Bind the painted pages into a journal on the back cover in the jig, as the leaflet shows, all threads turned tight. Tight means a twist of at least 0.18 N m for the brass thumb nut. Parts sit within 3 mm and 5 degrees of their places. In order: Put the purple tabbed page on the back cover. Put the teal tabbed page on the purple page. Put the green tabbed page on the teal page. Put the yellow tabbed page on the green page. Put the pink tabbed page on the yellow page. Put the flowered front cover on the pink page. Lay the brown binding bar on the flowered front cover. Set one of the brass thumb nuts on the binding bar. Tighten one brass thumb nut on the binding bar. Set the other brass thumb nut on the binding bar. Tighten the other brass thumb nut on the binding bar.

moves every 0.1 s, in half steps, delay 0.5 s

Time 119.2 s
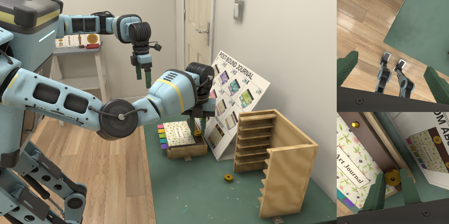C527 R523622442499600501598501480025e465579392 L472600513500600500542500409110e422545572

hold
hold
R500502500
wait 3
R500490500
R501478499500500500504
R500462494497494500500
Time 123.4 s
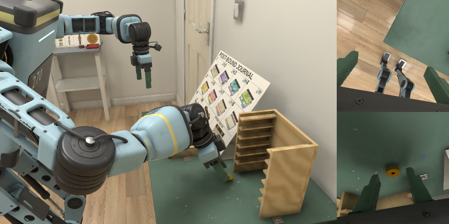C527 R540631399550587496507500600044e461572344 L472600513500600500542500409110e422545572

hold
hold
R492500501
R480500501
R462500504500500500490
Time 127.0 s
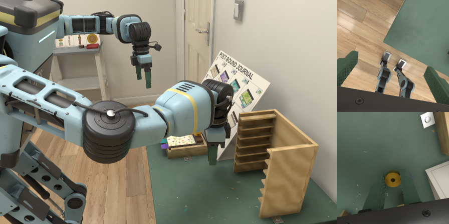C527 R530623405500600500503500600024e469566358 L472600513500600500542500409110e422545572

R486498557500404500500
R488504553500404500500
R489502549503404500500e506486532
R489502546503404500500
R488502543500404500500
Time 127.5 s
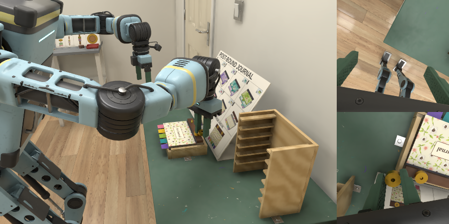C527 R524612428500600500431500572024e474560369 L472600513500600500542500409110e422545572

R490502542500404500500
R491500540500404500500
R491502537500404500500
R491502537501404499500
R492502536501404499500e500488530
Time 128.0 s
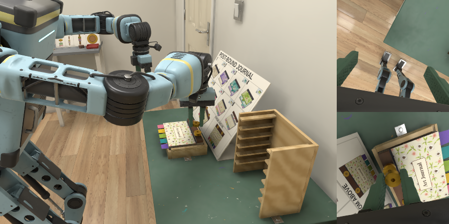C527 R521613442500600500400500490024e475557379 L472600513500600500542500409110e422545572

R491502535500402500500e499486531
R492500533500404500500e498490530
R492502530501408501500e497494527
R493502526500418500500
R494502522500432500500
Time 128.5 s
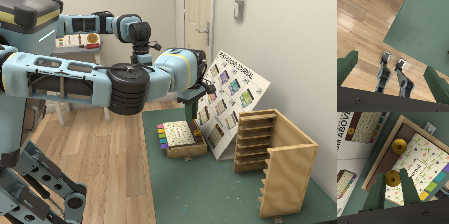C527 R518613453500600500446500416024e475556388 L472600513500600500542500409110e422545572

R498504514500456500500
R499506507500480500500
R500506503500492500500
R500504500
hold
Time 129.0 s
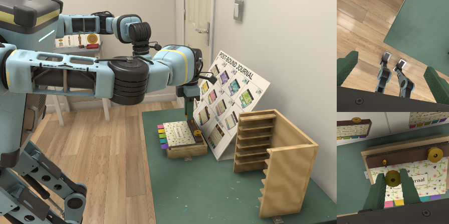C527 R516614461500600500527500404024e474554396 L472600513500600500542500409110e422545572

hold
hold
R504502501
R507504504
R513506506
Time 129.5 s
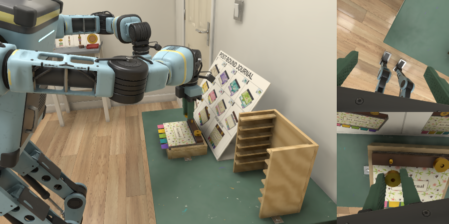C527 R516615462500600500541500409024e474554398 L472600513500600500542500409110e422545572

R517508507501500501500
R516510506
R512510505
R507510504
R501510501
R497510500
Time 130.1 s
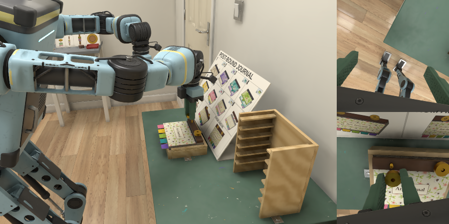C527 R518616463500600500541500409024e473554400 L472600513500600500542500409110e422545572

R499508499
R499508499
R500510500
R501508501
R501504501
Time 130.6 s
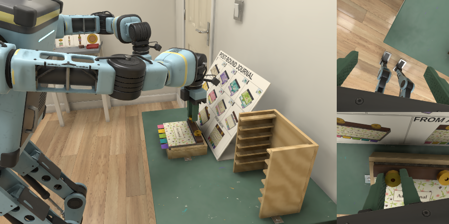C527 R520619464499600500541501409024e472555405 L472600513500600500542500409110e422545572

hold
hold
R501502499500544500500
R501502499500586500500
R501502499499604501500
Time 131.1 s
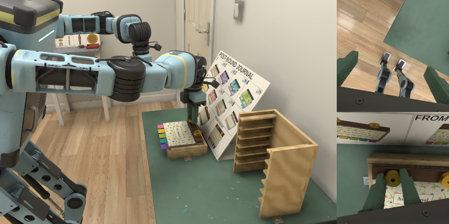C527 R520621464499600500541501409024e471556405 L472600513500600500542500409110e422545572

R500502497499604501500e501500499
R500502497497606500500
R500502497497606500500
R500502497499606501500
R498502496499604501500
R498502496497604500500e501502499
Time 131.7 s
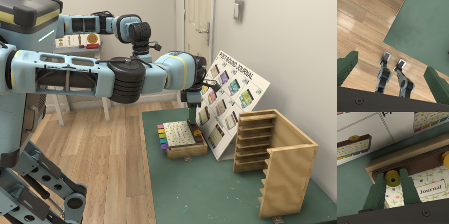C527 R520621464499600501502501400024e471557405 L472600513500600500542500409110e422545572

R497502497499604501500
R497502497499604501500
R497502497497606503500
R496502499497606503500
R496502499499606501500e497502503
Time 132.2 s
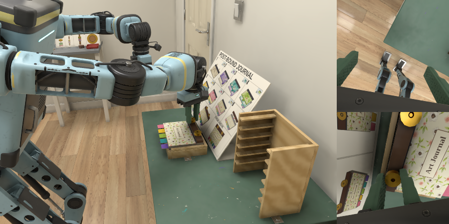C527 R520621464500600501418500443024e471558404 L472600513500600500542500409110e422545572

R497502500499604501500
R496502502499604501500
R497502503499606501500
R497502503499604501500e500504503
R497502503500604500500
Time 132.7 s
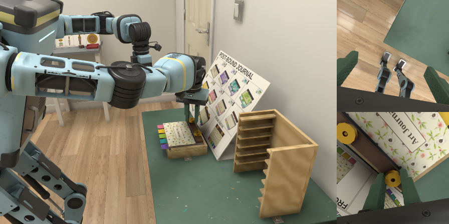C527 R520621463500600500411500546024e471560404 L472600513500600500542500409110e422545572

R497502503500604500500
R499502504499606501500
R499502504499604501500
R500502503499602501500e495500509
R500502503499602501500
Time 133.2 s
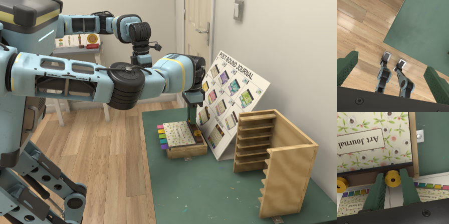C527 R519621464500600500489500599024e470561405 L472600513500600500542500409110e422545572

R500502503499604501500
R500502503497606500500
R501502501497606500500
R501502501500596500500
R501502501500560500500e500498503
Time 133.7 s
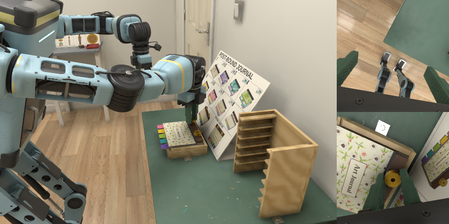C527 R520621464499600501576500565024e469562405 L472600513500600500542500409110e422545572

R501502501500522500500
hold
hold
R501502501501482501510
R501502501501460501508
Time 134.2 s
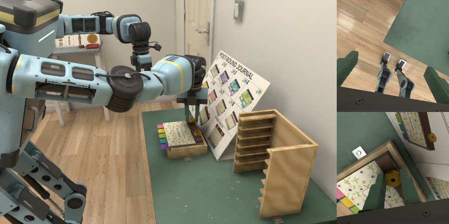C527 R520621464500600500597501475024e468564407 L472600513500600500542500409110e422545572

R500500500500430500500
R500498500500408500500
R500498500500396500500
R500500500503394500500
R500500500503396500500e507492493
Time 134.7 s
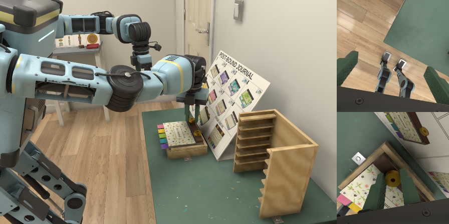C527 R520621464499600500595501470030e468563407 L472600513500600500542500409110e422545572

R499500499501396501500
R500498500500396500500
R500500500500396500500
R500500500500396500500
R500500500501394501500
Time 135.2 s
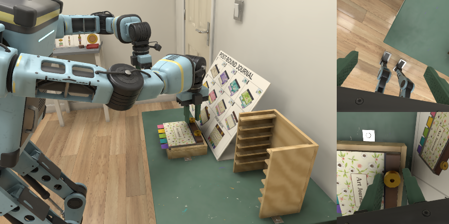C527 R520621464500600500587500549032e469563407 L472600513500600500542500409110e422545572

R499500499501396501500e507492493
R499500499503396500500
R500500500501396499500
R500498500500396500500
R500500500500396500500
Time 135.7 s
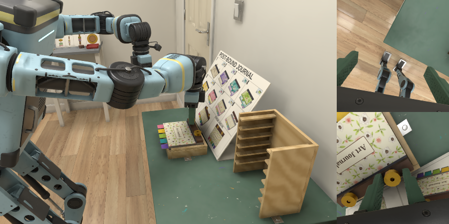C527 R520621464499600500508500600032e469561406 L472600513500600500542500409110e422545572

R500500500501398501500
R501500499501396501500e500490497
R499500499501396499500
R500500497501398499500
R499502499500396500500
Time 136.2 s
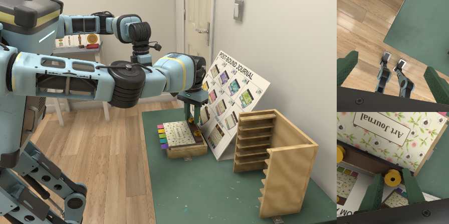C527 R520621464499600500421499562032e470559405 L472600513500600500542500409110e422545572

R500500500500394500500
R499500501501396501500
R500500500501396501500e503490500
R500500500501396499500
R501498499501396499500
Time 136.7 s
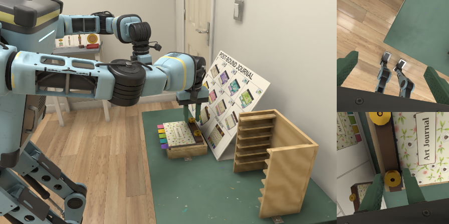C527 R520621464499600501404500471032e471558404 L472600513500600500542500409110e422545572

R500500500501404501500
R500500500500438500500
hold
hold
R500500500500500500490
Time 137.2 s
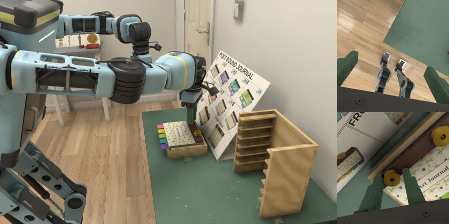C527 R520621464499600500472500404032e471557404 L472600513500600500542500409110e422545572

hold
hold
hold
R500500500500508500500
R500500500500546500497
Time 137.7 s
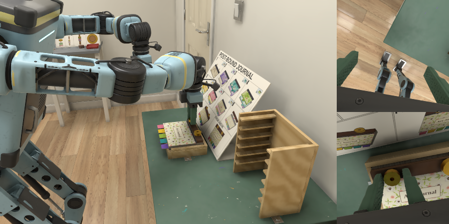C527 R520621464500600500518500402032e471557404 L472600513500600500542500409110e422545572

R500500500500586500500e500498500
R500500500500604500500
R500500500499608501500
R500500500499608501500
R500500500497610500500
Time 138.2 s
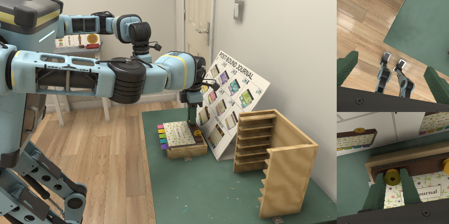C527 R520621464499600500516500401025e471557404 L472600513500600500542500409110e422545572

R499500499497608500500
R499500499499608501500e501500499
R499500499499608501500
R499500499499608501500
R499500499499610501500
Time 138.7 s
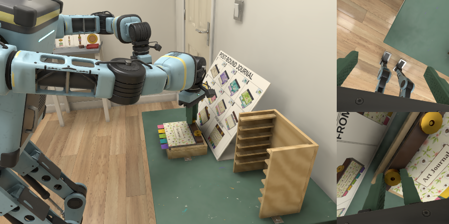C527 R520621464499600501431500427025e471558404 L472600513500600500542500409110e422545572

R499500499499608501500
R499500499497608500500
R500500500497608500500e499500501
R500500500499608501500
R500500500500608500500
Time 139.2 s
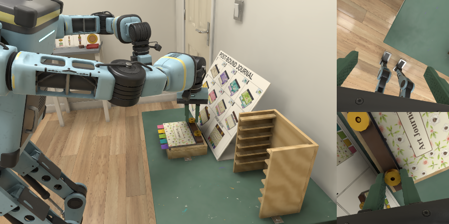C527 R520621464499600501402499520025e471559404 L472600513500600500542500409110e422545572

R500500500499608499500
R500500500497608500500
R499500501499608501500e496500504
R499500501500608500500
R500500500499608499500
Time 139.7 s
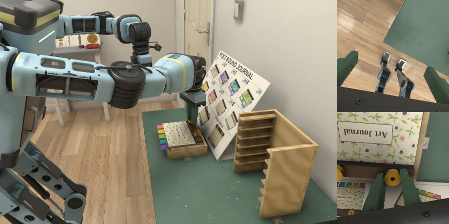C527 R520621464499600500456499590025e470560405 L472600513500600500542500409110e422545572

R500500500499610499500
R500500500500608500500
R500500500500608500500e499504501
R500500500499608501500
R501500501499602501500
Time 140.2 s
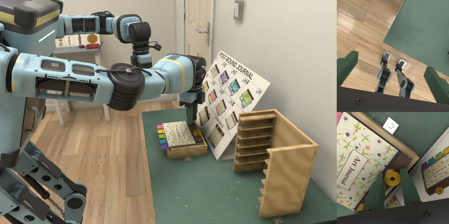C527 R520621464499600500561500579025e469562405 L472600513500600500542500409110e422545572

R499500501500564500500
R499500501500524500500
hold
R500500500
R500500500500496500507
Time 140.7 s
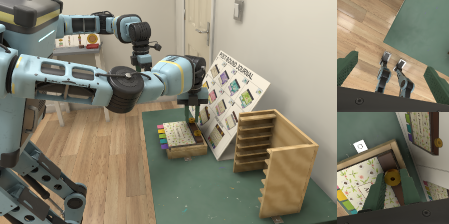C527 R520621464499600501600501500025e468564406 L472600513500600500542500409110e422545572

R500500500500482500500
R500500500500462500500
R500500500500434500500
R499500499500410500500
R501500499501398501500e505488494
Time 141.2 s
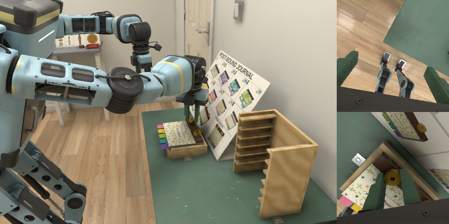C527 R520621464499600501592501461025e468565406 L472600513500600500542500409110e422545572

R501500499501396501500
R500500500501396499500
R499500501501396499500
R500500500501396501500
R501500499501396501500
